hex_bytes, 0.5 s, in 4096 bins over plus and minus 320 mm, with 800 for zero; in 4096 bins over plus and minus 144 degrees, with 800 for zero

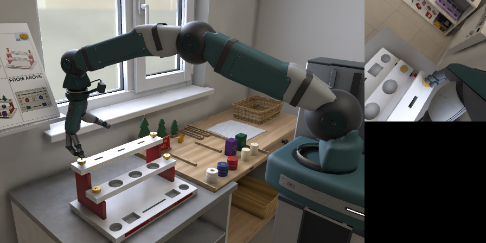R -256 400 892, 44 80 41, -60 60 -53, 96, tips 15 -12 123, 23 106 124, 6 107 125. Base. Camera 1439, 1 35 94, 100 -3 0

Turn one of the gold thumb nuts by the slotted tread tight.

7208707D37FE62858C000800800800800800800800800800800800800
